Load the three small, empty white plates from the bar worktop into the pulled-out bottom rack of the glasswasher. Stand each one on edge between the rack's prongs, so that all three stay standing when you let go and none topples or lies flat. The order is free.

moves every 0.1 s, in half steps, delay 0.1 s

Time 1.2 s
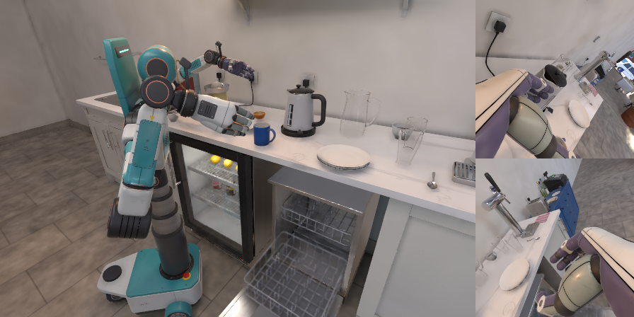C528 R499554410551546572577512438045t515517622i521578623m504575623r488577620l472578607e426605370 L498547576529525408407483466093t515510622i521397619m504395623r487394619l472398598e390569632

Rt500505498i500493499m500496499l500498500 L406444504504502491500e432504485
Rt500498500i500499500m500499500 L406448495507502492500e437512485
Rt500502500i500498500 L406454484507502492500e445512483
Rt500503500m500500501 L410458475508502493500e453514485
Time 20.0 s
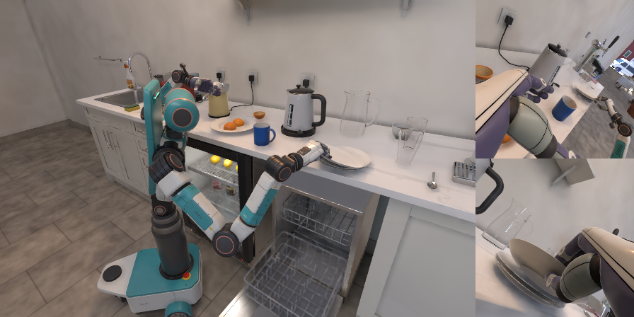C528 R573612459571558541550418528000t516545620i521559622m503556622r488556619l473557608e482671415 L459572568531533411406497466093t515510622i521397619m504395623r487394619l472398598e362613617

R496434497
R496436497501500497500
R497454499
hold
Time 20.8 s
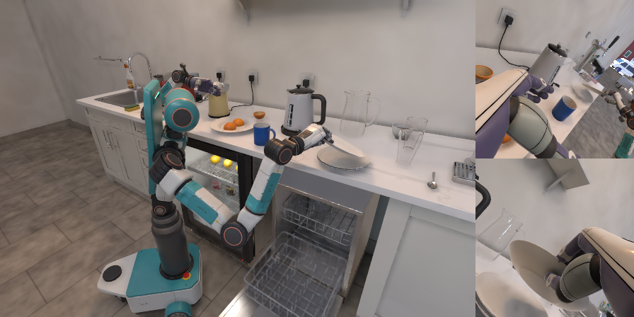C528 R573598459571558541550418528000t516545620i520560622m503555622r488554619l473556607e491661414 L459572568531533411406497466093t515510622i521397619m504395623r487394619l472398598e362613617

R496496497
R484490488500498500500
R471480473497494504500
R459470459494492506500t501524486r500498499e497472465
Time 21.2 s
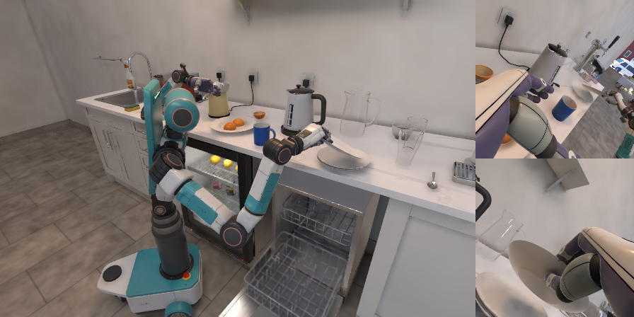C528 R570596456569559542551420530000t516545620i521560622m503555622r488554619l473556607e490659411 L459572568531533411406497466093t515510622i521397619m504395623r487394619l472398598e362613617

R449464450493492508500e496464461
R439460445492490511500
R430454436491488512500 L497498499
R428456433489486513500
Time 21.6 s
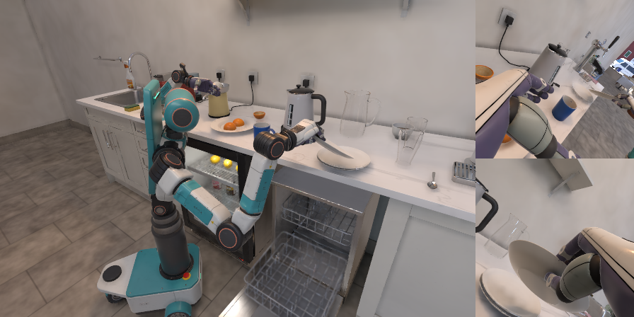C528 R559590446562566542555425538000t516545620i521560622m503555622r488554619l473556607e489653404 L458572568531533411406497466093t515510622i521397619m504395623r487394619l472398598e362613616

R428466433486484517500 L502500499
R430492445484484520500t500523487r500499500
R437524462480484522500
R453556485477484524500e479498479
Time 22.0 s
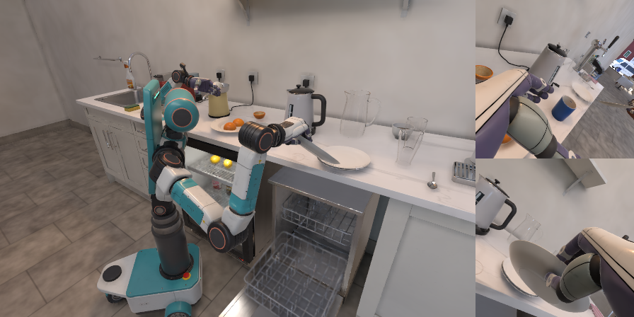C528 R543586433547578540559438552000t516545620i521560622m503555622r488554619l473556607e485641393 L459572567531533411406497466093t515510622i521397619m504395623r487394619l472398598e362612617

R464578502476484523500
R471592514476484523500e468520479
R474598515476486523500e456516470
R474600515478488522500e458522478
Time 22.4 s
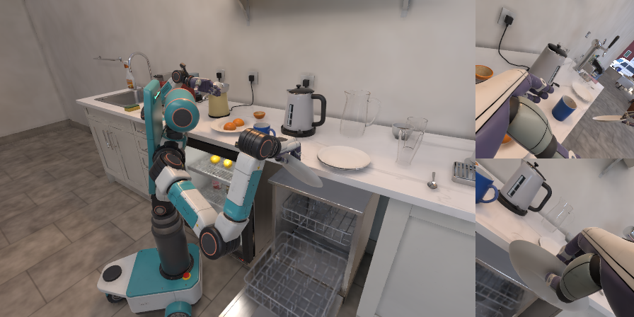C528 R535605433528592529561460568000t516545620i521560622m503556622r487554619l473556607e479643388 L459572568531533411406497466093t515510622i521397619m504395623r487394619l472398598e362613617

R475600512480488518500e466532492
R474600510484490516500t499523487i499483494m502490495e462540494
R475602509485492515500e447526479
R474602507486494512500e443524479
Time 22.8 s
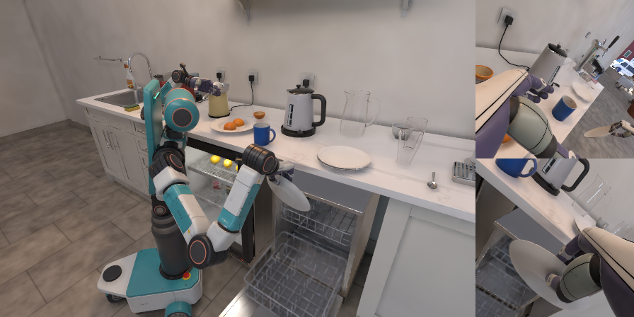C528 R529628436513598517560479577000t516545620i520560622m504556622r487554619l473556607e469650385 L459572568531533411406497466093t515510622i521397619m504395623r487394619l472398598e362613617

R473600506487494510500t499522488i501483494m500491496
R475602505489494509500
R475602505490494510500
R475600505490494510500
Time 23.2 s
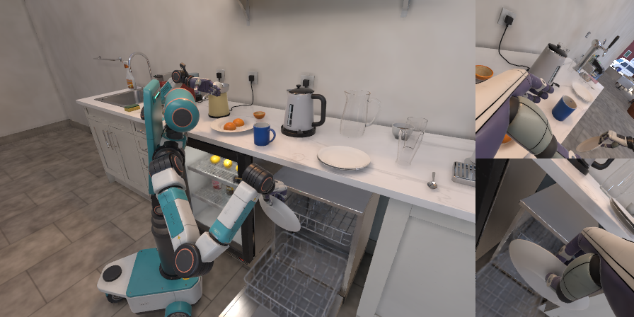C528 R523651437504600508557491581000t515545620i521559622m504556622r487555619l473556607e458658382 L459572568531533411406497466093t515510622i521397619m504395623r487394619l472398598e362613617

R475602505489494509500
R475602505489496509500e458536512
R476602506489496509500e462534514
R480602509489496509500e466528512
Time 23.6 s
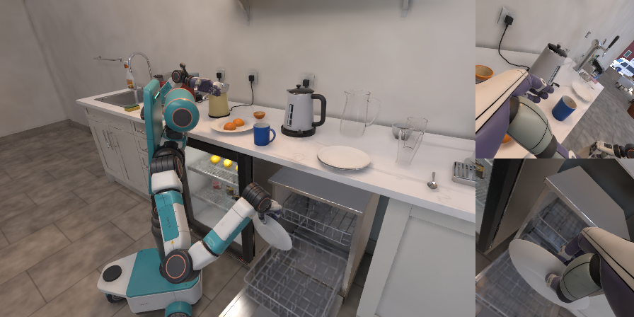C528 R517675437496600500554502584000t515545620i521559622m504556623r487555619l473556607e447667384 L459572568531533411406497466093t515510622i521397619m504395623r487394619l472398598e362613617

R484604509491496508500e468526513
R491604509494496506500e471530518
R497604511497498502500
R502602512t499522488m501490494
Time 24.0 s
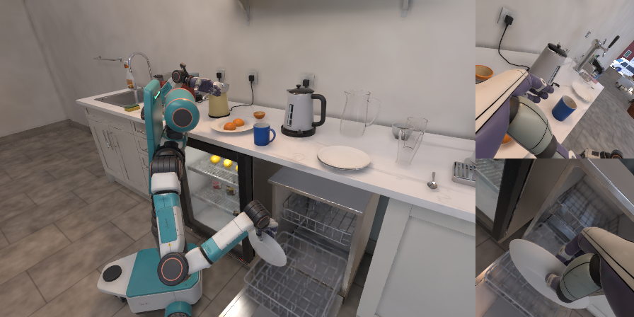C528 R514698439491599494552510585000t515545620i521559622m504556623r487555619l473556607e440673387 L459572567531533411406497466093t515510622i521397619m504395623r487394619l472398598e362613617

R508600514
R509590516500500500500
R508576514
R508560509499500498500
